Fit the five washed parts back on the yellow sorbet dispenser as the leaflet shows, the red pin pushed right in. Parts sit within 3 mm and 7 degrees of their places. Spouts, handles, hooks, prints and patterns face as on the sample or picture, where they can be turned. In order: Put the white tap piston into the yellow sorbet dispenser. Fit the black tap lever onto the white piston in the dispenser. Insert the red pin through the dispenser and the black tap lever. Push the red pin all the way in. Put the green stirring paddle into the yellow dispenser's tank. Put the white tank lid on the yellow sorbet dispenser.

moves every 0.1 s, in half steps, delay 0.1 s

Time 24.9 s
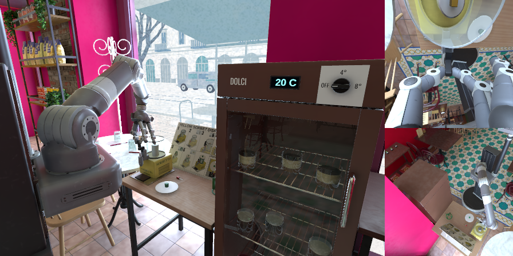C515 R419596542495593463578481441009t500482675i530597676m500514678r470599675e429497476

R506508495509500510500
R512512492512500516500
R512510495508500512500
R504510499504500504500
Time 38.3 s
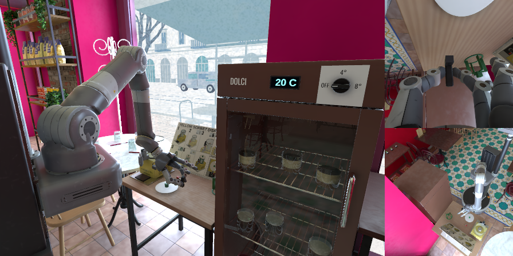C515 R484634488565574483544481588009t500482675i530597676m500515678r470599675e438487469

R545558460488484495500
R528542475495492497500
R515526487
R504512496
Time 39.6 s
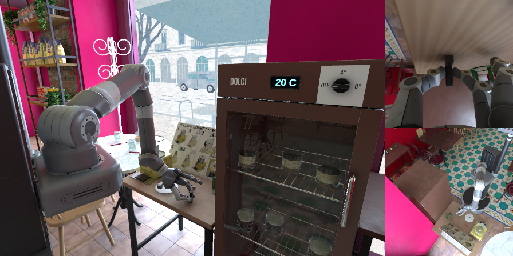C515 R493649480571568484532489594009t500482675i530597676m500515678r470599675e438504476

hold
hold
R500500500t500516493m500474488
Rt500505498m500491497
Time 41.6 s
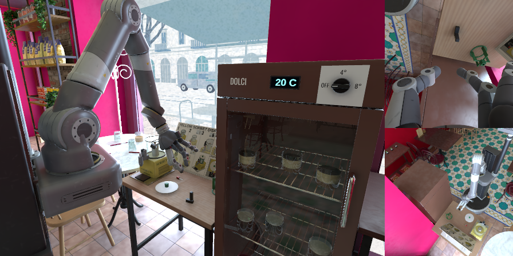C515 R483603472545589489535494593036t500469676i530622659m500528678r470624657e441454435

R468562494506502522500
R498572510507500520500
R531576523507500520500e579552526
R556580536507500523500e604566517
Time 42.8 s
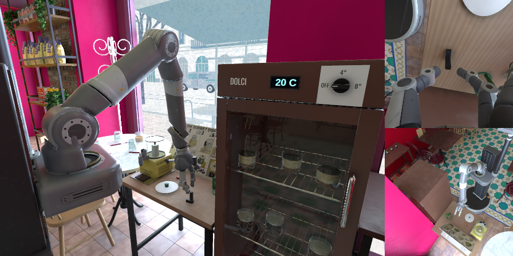C515 R493634480518598497537496593036t500469676i530625657m500528678r470625657e471477441

R504514499500504500500t500504500m500495500
R507528499500508500500
R507532499500508500500t500504500m500495500
R506528497500506500500t500504500m500495500
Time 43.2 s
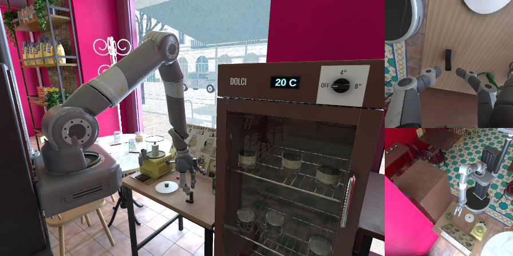C515 R493637480517598497540496592030t500472676i530625657m500525678r470625657e471479443

R503520497t500504500m500495500
R501514499t500504500m500495500
Rt500504500m500495500
Rt500504500m500495500
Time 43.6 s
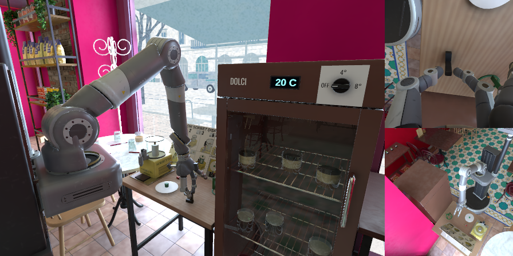C515 R494642480517598496542496590020t500476676i530625657m500519678r470625657e472483446

Rt500504500m500495500
Rt500504500m500495500
R496492504t500504499i500499501m500493497r500499501
R488480511500502500500t500512495i500494505m500480490r500495504
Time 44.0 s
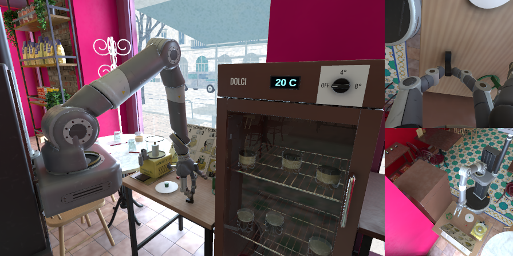C515 R494642480517598496542496590013t500479676i530625657m500515679r470625657e472483446

R473464521501506499500t500519491i500493506m500469483r500493506
R460452533503514500500t500521490i500492506m500468482r500493506
R445442547506528500500t500522490i500492506m500467482r500492506
R436434555507542499500t500521491i500492506r500492506
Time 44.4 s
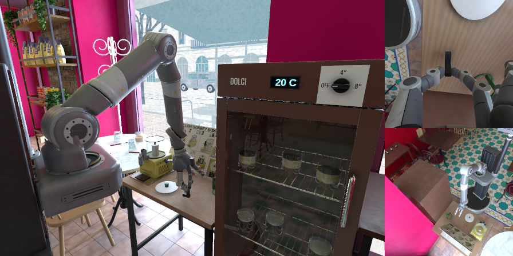C515 R489635485517598497547494588010t500481675i530618662m500514677r470619662e468478445

R429432561508554500500i500492505r500492506e455464500
R430432563510564502500i500492505r500492505e456468499
R433432563510566502500i500492505r500493505e455472503
R431430564508566500500i500492505e453476504
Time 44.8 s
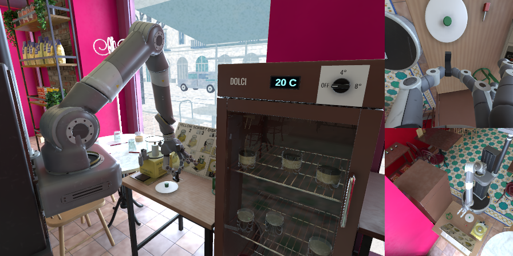C515 R474620498516599497578489562010t500481675i530608669m500514677r470609669e457470445

R431432564505568503500i500492504r500497502e456484510
R431438564503568503500i500492504r500502499e458492516
R427446568498566504500
R420454569496566504500i500496502r500502499
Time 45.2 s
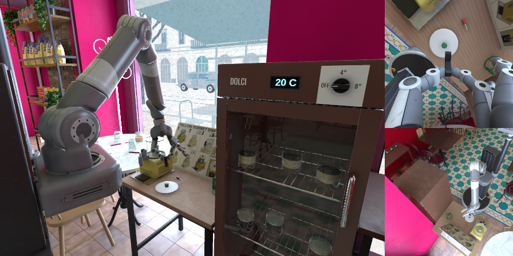C515 R459606512513599494598488515009t500481675i530598674m500514677r470605672e447466448

R416460568493568504500
R414466566491566502500r500500499
R413472567491558502500
R413476565492548500500
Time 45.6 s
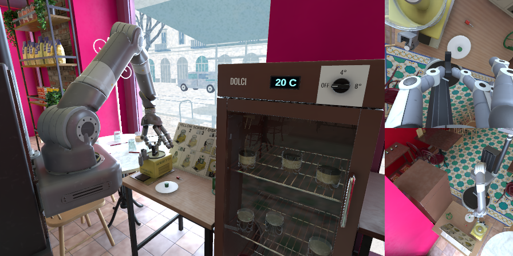C515 R440596526505599484593490464009t500481675i530595676m500514677r470606671e437471457

R422482557494534500500
R435490545497518500500
R457498530499508501500
R476504519
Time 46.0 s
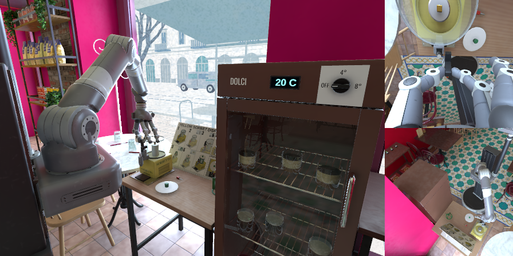C515 R423592539500598479580487441009t500481675i530595676m500514677r470602674e428479466

R491504508500500500500e503510506
hold
hold
hold
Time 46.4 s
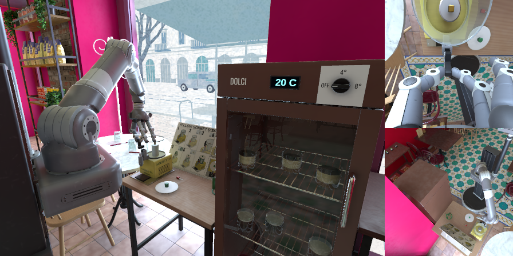C515 R420593541500598478579487440009t500481675i530595676m500514677r470602674e427482468

R499508501499500496500
R497514503498500491500
R496514501496500493500
R499510501
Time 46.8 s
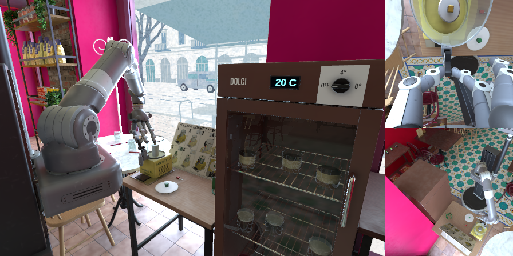C515 R420594541503597477579484440009t500481675i530595676m500514677r470602674e425483469

hold
hold
hold
hold
R499502499
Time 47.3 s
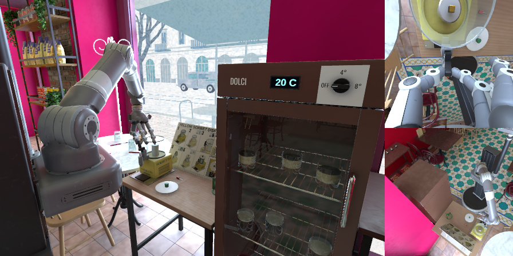C515 R419596542504597476578482441009t500481675i530595676m500514677r470602674e425485470

hold
R501504499503500503500
R503504497507500507500
R507506496509500510500
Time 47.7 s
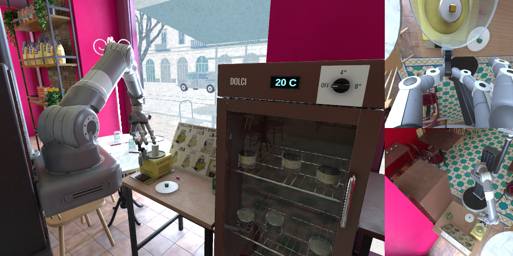C515 R419597542503597477579484440009t500481675i530595676m500514677r470602674e425484470

R507506493509500513500
R504504496
hold
hold
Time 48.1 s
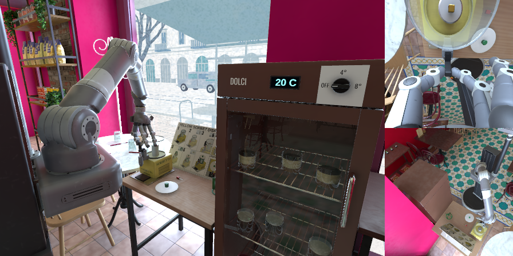C515 R420598541496598482579492440009t500481675i530595676m500514677r470602674e430481467

hold
R504504499503500503500
R504510499504500504500
R503512500
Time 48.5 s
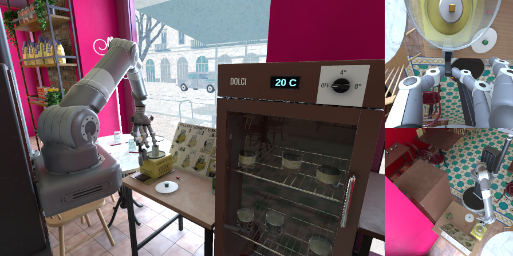C515 R421599541495598483580494440009t500481675i530595676m500514677r470602674e431481467

R503510500501500501500
hold
hold
hold
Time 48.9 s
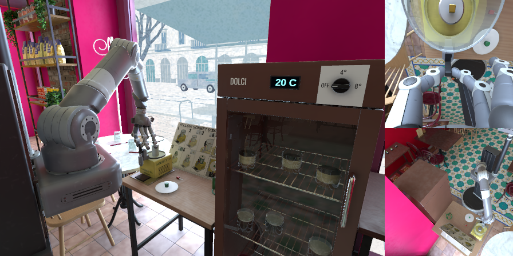C515 R421600541494599484580495440009t500481675i530595676m500514677r470602674e432482467

hold
Rt500511496m500483493r500503498
R500500500t500500499m500499500r500501500
Rt500498500m500501500
R500498500t500497500m500502500r500501499
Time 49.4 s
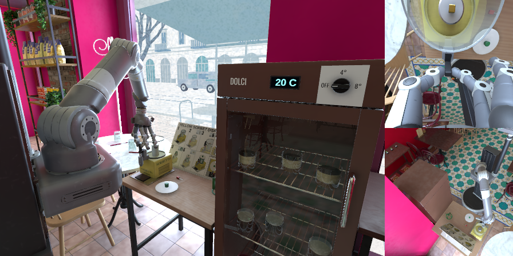C515 R421600541494599484580495440012t500480675i530595676m500515678r470601675e432482467

R501488501t500497500m500503500
R503472503500498500500t500492500i500509496m500510500r500507496
R510448502504488502500t500491501i500517491m500512500r500515490
R518428500508474500500t500494501i500517490m500509500r500517488
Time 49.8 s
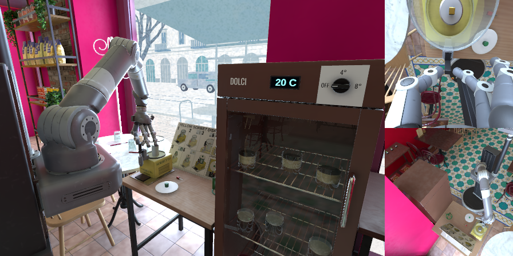C515 R421596541494599484581496441024t500474675i530600674m500521678r470605672e432481466

R536426489511456501500i500516489r500514489
R548438479514440501500t500499500i500514490
R557458473514432501500i500511492r500506495
R558474469514428501500i500506495e541462447
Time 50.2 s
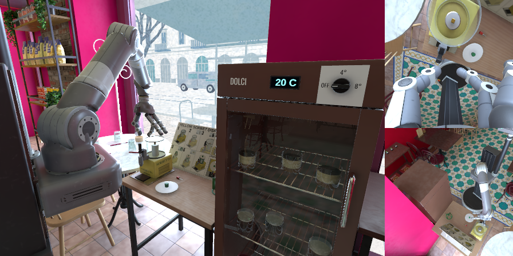C515 R430581539498600493597501474035t500470676i530620661m500528678r470621660e435470457

R556488469514426498500e542468449
R556496469514426495500i500502498r500501499
R553500469512426492500
R551504470510426491500
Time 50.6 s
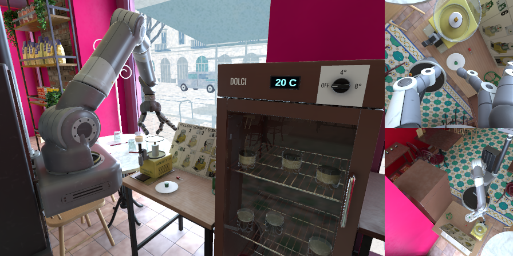C515 R442579532501600504595498531035t500470676i530622659m500528678r470624657e443462445

R553510472510426491500
R554514470508426491500
R553516472508426488500
R552520475508426488500e543500464
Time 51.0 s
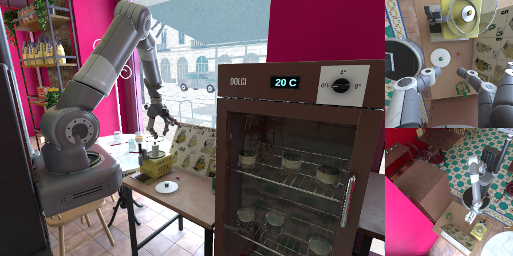C515 R454581526504599512563487577035t500470676i530622659m500528678r470625657e450458436

R551526476505426488500
R552530477505426488500
R548534481504426486500
R546538486502426487500
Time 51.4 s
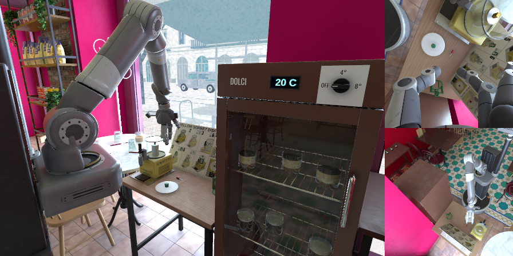C515 R465587521505598520510480597035t500470676i530622659m500528678r470625657e459460429

R543546491502426487500
R538550498502426487500
R530552503501424489500
R524554508501426489500e559560503
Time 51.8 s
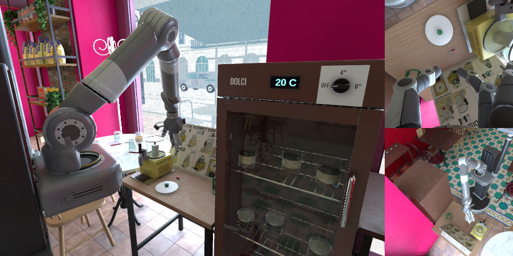C515 R474597520502597523453480586035t500470676i530622659m500528678r470625657e471467427

R519558515502426487500e555564507
R513558518503426489500
R507556523503426489500
R506558524503424489500
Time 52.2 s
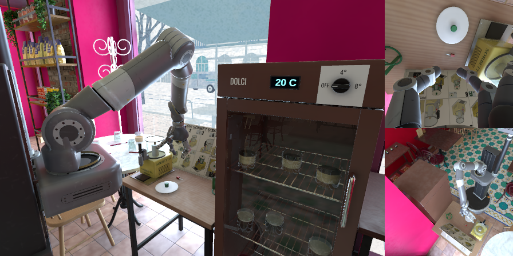C515 R477610523496597524413485546035t500470676i530622659m500528678r470625657e484481428

R503560527505424490500
R500562530506426492500
R495570537506428492500
R491580543508430491500
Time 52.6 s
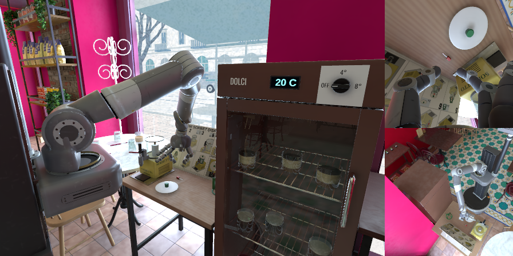C515 R478624530489597522401491491035t500470676i530622659m500528678r470625657e492498433

R488580543506448495500
R489572539504468496500
R491552526503486497500
R492532515501496499500
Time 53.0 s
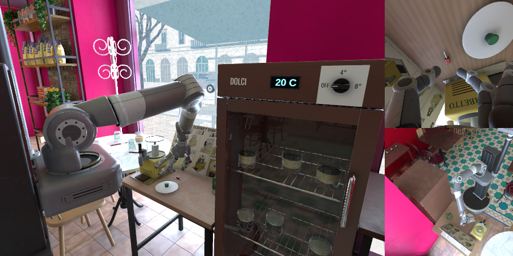C515 R475640539485597521410495457035t500470676i530622659m500528678r470625657e492517442

R497512505
hold
hold
hold
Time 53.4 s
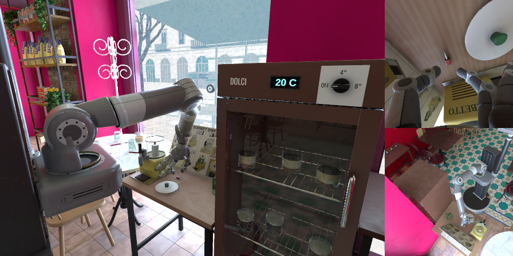C515 R474643540485597521410496456035t500470676i530622659m500528678r470625657e491520444

hold
hold
R500514503t500505500i500502498m500495500e503518500
R500528503
R499534501t500505500m500495500
